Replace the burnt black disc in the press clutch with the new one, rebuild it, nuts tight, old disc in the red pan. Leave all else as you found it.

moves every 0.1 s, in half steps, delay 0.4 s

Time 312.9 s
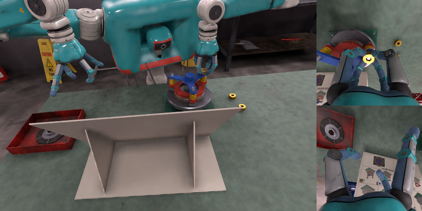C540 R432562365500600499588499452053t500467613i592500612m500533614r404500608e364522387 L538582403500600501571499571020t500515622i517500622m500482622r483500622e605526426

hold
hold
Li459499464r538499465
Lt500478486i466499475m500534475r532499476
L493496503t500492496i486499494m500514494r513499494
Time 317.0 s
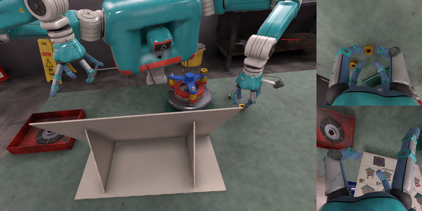C540 R432562365500600499588499452053t500467613i592500612m500533614r404500608e364522387 L573607381499600500512500401041t500527623i527500623m500473623r472500623e614529435

L501528503t500495500i495500500m500505500r506500500
L499514502t500495500i495500500m500505500r506500500
Lt500495500i495500500m500505500r506500500
Lt500501500i500500499m500505500r506500500
Lt500499499i498500499m500501499r502500499
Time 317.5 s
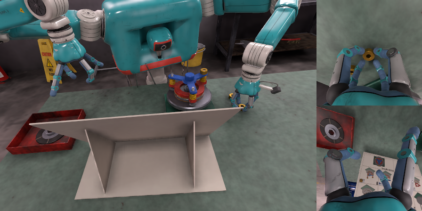C540 R432562365500600499588499452053t500467613i592500612m500533614r404500608e364522387 L573613381501600500511500401031t500522623i523500623m500477623r478500624e613532434

Lt500494498i492500497m500507497r507500497
Lt500490496i486500495m500511495r511500494
Li487500495
L501494503500498500500
L499472502500494500500
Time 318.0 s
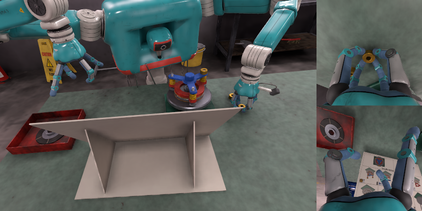C540 R432562365500600499588499452053t500467613i592500612m500533614r404500608e364522387 L573614381501600500511500401026t500520623i521500623m500481624r483500624e613533433

L494446499500488500500
L476420497500468500500
L456402495500446500500
L441398493500428500500t500491496i486500494m501513494r512500494
L431402491500418500500t500490495i485500493m501514493r514500493e462442475
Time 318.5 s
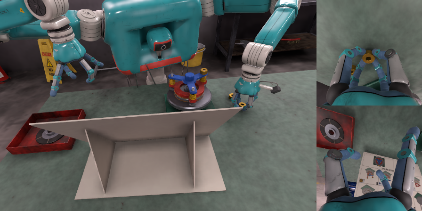C540 R432562365500600499588500452053t500467613i592500612m500533614r404500608e364522387 L573611381501600500515500401023t500518623i520500623m500482623r484500623e613532434

L426406491501410498500t500489495i484500493m501515493e452440471
L423410489501406498500m501514493e446444470
L409428488500406500500m501514493e437454465
L399450486500408500500m501514493e424460459
L390476485500416500500
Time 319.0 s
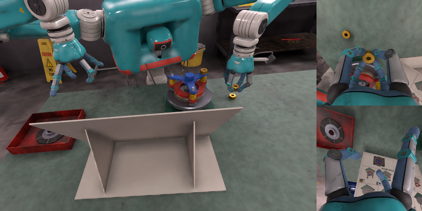C540 R432562365500600499588499452053t500467613i592500612m500533614r404500608e364522387 L559586379500600500568500427022t500518623i520500623m500482623r484500623e608519431

L392494486498430499500
L416510489498448499500
L443520494500468500500
L473514498499484502500m501514493r514501493
Lm501514493r514501493
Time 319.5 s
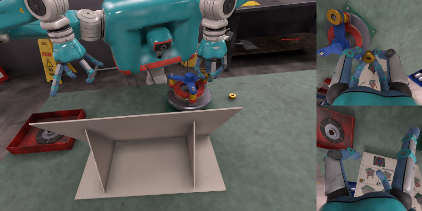C540 R432562365500600499588500452053t500467613i592500612m500533614r404500608e364522387 L532572375500600501600500501022t500518623i520500623m500482623r484500623e589507421

Li484501492m501514493r514501493
L499498502i484501492m502514493r514501493
Li484501492m502514493r514501493
L502504501500498500500i484501493m502514493r514501493
L504512500500496500500i484501493m502514493r514501493
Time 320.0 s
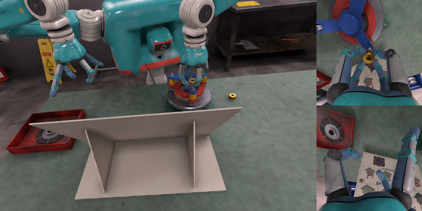C540 R432562365500600499588499452053t500467613i592500612m500533614r404500608e364522387 L522576373500600500597500523022t500518623i520500623m500482623r484500623e578507415

L503516502i484501493m502514493r514501493
L501516503i484501492m502514493r513501493
L499516502i484501492m502514493r513501493
L499516502i484501493m502514493r513501494
Li484501493m502514493r513501494
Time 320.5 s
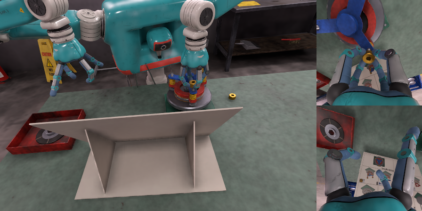C540 R432562365500600499588499452053t500467613i592500612m500533614r404500608e364522387 L522578373500600500597500524022t500518623i520500623m500482623r484500623e578508415

Li484501493m502513494r513501494
Li484501493m502513494r513501494
Li484501493m502513494r513501494
L498502499500504500500t500487494i481501491m502516492r516501492
L497502501500526500500t500486493i480501490m502517491r517501491
L497502501500556500500i479501490m503518491r517501491
L497502501500586500500i479501490m503518491r517501491
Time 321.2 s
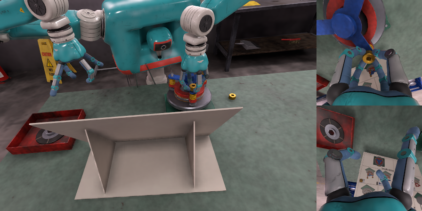C540 R432562365500600499588499452053t500467613i592500612m500533614r404500608e364522387 L523581373500600500597500524022t500518623i520500623m500483622r484500623e578509414

L496502502499606502500i479501490m503518491r517501491
L496502502501614503500i479502490m503518491r517502491
L496502502502616501500i479502490m503518491r517502491
L498502503500618500500i479502490m503518491r517502491
L498502503500618500500i479502490m503518491r517502492
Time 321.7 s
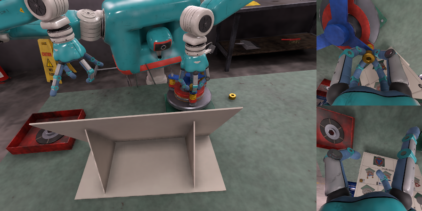C540 R432562365500600499588499452053t500467613i592500612m500533614r404500608e364522387 L522581373500600500599500486022t500518623i520500623m500483622r484500623e579512414

L498502503500618500500i479502490m503518491r517502492
L500502504502618501500i479502490m503518491r517502492
L500502504502618501500t501486493i479502489m503518491r517502491
L501502503502618501500t501486493i479502489m503518491r517502491
L501502503499618502500t501486493i479502490m503518491r517502491
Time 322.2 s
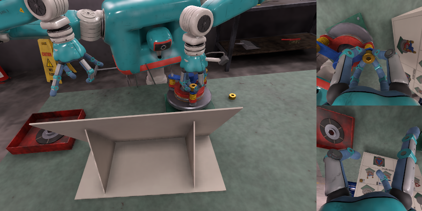C540 R432562365500600499588499452053t500467613i592500612m500533614r404500608e364522387 L522582374500600500535500406022t500518623i520500623m500483622r484500623e581517413

L501502503499616502500t501486493i479502490m503518491r517502491e503508499
L502502501502616501500t501486493i479502490m503518491r517502491
L502502501502618501500t501486493i479502490m503518491r517502491
L502502501500618500500t501486493i479502490m503518491r517502491
L502502501500618500500t501486493i479502490m503518491r517502491
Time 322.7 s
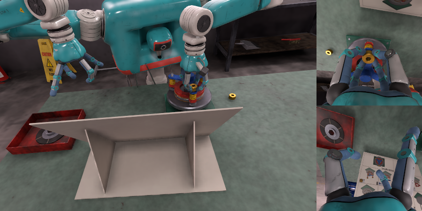C540 R432562365500600499588499452053t500467613i592500612m500533614r404500608e364522387 L522582374500600500432500426022t500518623i520500623m500482623r484500623e582522412

L501502498500618500500t501486493i479502490m504518491r517502491
L501502498502616501500t501486493i479502490m504518491r517502491
L501502498500616500500t501486493i480502490m504518491r517502491
L499502497500618500500t501486493i480502490m504518491r517502491
L499502497500618500500t501486493i479502489m504518491r517502491
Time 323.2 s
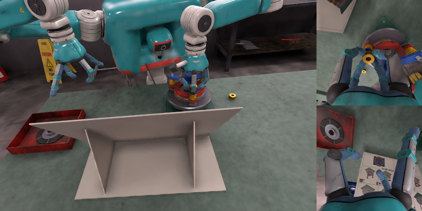C540 R432562365500600499588499452053t500467613i592500612m500533614r404500608e364523387 L523582374500600500403500526022t500518623i520500623m500482623r484500623e583525412

L499502497500618500500t501486493i480502489m504518491r517502491
L498502496500618500500t501486493i480502490m504518491r517502491
L497502498502614501500t501486493i480502490m504518491r517502491
L497502498502594501500t501486493i480502490m504517491r517502491
L497502498500572500500t501486493i480502490m504518491r517502491
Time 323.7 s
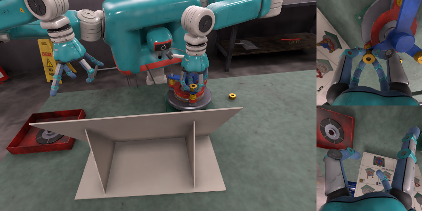C540 R432562365500600499588499452053t500467613i592500612m500533614r404500608e364523387 L523582374500600500478500598022t500518623i519500623m500483623r484500623e584528412

L496500500500542500500t501486493i480502490m504517491r517502491
Lt501486493i480502490m504517491r517502491
Lt501486493i480502490m504517491r517502491
Li480502489m504517491r517502491
L499498502i480502489m504517491r517502491
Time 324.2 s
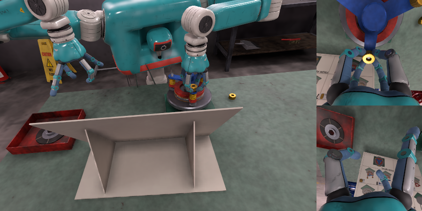C540 R432562365500600499588499452053t500467613i592500612m500533614r404500608e364523387 L523582373500600500565500576022t500518623i519500623m500483622r484500623e583530411

Li480502489m504517491r517502491
Li480502489m504517491r517502491
Li480502489m504517491r516502491
L499496502t501486493i480502490m504517492r516502492
Lt501486493i480502490m504517492r516502492
Lt501486493i480502490m504517492r516502492
Lt501485493i480502490m504517491r516502492
Lt501486493i480502490m502517492r516502492
L497500501500496500500t500493497i490501496m502508497r508501497
L497502501500488500500t500501500i500500501m500500501r499500500
L496502500498474499500t500502500i502500500m500498500r498500500
L498502499498458499500t500502500i503500500m500497500r498500500
L497500501500434500500t500503499i504500499m500496499r497500499
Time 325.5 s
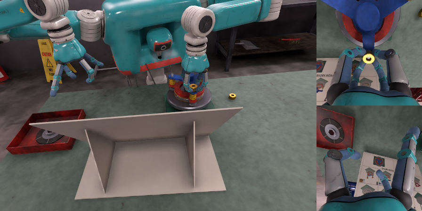C540 R432562365500600499588499452053t500467613i592500612m500533614r404500608e364523387 L523582373500600501569500572022t500518623i519500623m500482623r484500623e583530411

L499496502500406500500t500504500i505500500m500494500r493500500
L501494503500392500500t500505500i503500500
L501492503500388500500t500503500
L500494504498386499500t500501500r498500500
L500494504498386499500
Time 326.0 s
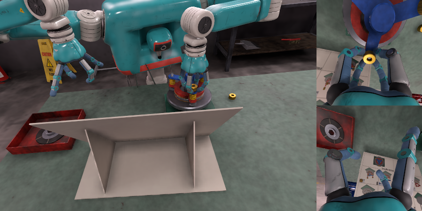C540 R432562365500600499588499452053t500467613i592500612m500533614r404500608e364523387 L523582373500600500541500591029t500522623i522500623m500480623r481500623e583530411

L501494503500386500500
L501496503500386500500
L500498500500386500500
L499496502500386500500
L499496502501386498500e495480501
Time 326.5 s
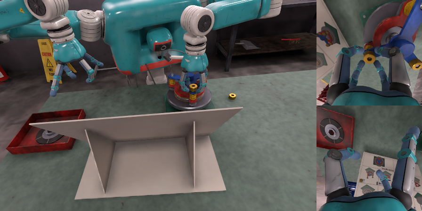C540 R432562365500600499588499452053t500467613i592500612m500533614r404500608e364523387 L523581374500600500442500581037t500526623i525500623m500475623r475500623e583528412

L499498502501386498500
L500498500498386499500
L501496503498386499500
L501498503500386500500
L499498502500386500500
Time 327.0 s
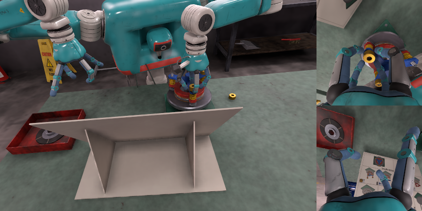C540 R432562365500600499588500452053t500467613i592500612m500533614r404500608e364523387 L523581374500600500401500488037t500525623i525500623m500475623r475500623e583524412

L500496500498386499500
L500496500499386497500
L499498502501386498500
L499498502500386500500
L499498502500386500500
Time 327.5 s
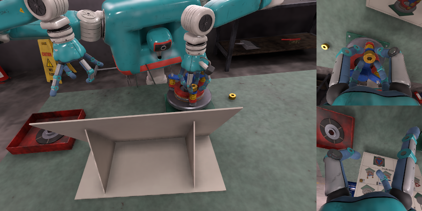C540 R432562365500600499588499452053t500467613i592500612m500533614r404500608e364523387 L523581374500600500464500407037t500525623i525500623m500475623r475500623e583521413

L501498503498386499500
L499496502498386499500
L502496501500386500500
L500498500500400500500
L499498502500420500500
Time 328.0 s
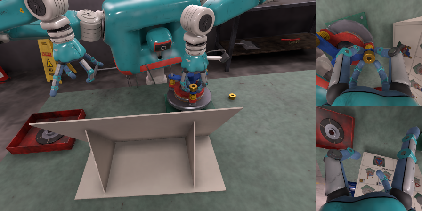C540 R432562365500600499588499452053t500467613i592500612m500533614r404500608e364523387 L523581374500600500565500424037t500525623i525500623m500475623r475500623e581517413

L499498502500448500500
hold
L499496502500496500500
L499496502
Lt500499500m500501500r501500500
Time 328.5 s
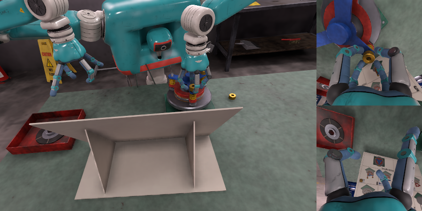C540 R432562365500600499588499452053t500467613i592500612m500533614r404500608e364523387 L523581374500600500600500510037t500525623i525500623m500475623r475500623e580512414

L499498502500504500500t500495500i495500500m500505500r505500500
L499498502500510500500t500495500
L499498502500512500500t500495500m500505500r505500500
L501498503500510500500t500495500i495500500m500505500r505500500
L502498501500508500500t500495500i495500500m500505500r505500500
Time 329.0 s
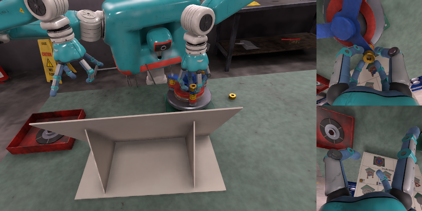C540 R432562365500600499588499452053t500467613i592500612m500533614r404500608e364523387 L523581374500600500598500519037t500525623i525500623m500475623r475500623e580512414

Lt500495500i495500500m500501500r503500500
L499498502500504500500t500497499i495500498m500506498r505500498
L499498502500506500500t500492496i488500494m500514494r513500494
L499498502500522500500t500487492i481500489m500521488r520500489
L499498502500548500500t500486492i481500489m500521488r520500489
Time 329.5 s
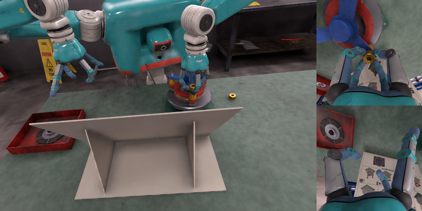C540 R432562365500600499588499452053t500467613i592500612m500533614r404500608e364523387 L523581374500600500599500511025t500518624i520500624m500480624r481500624e580512414

L499496502500576500500t500487493
L499496502500598500500i482500490
L499496502500608500500e504512498
L499496502499612502500
L501496503499612502500
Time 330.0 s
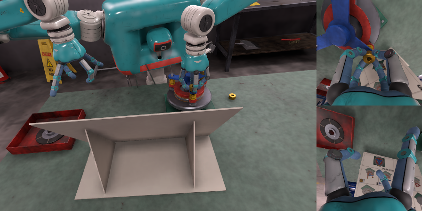C540 R432562365500600499588499452053t500467613i592500612m500533614r404500608e364523387 L523581374500600501600500491022t500517623i518500623m500482623r482500623e580513414

L501496503500612500500
L501496503500612500500
L501496503500612500500
L501496503500612500500
L501496503500612500500
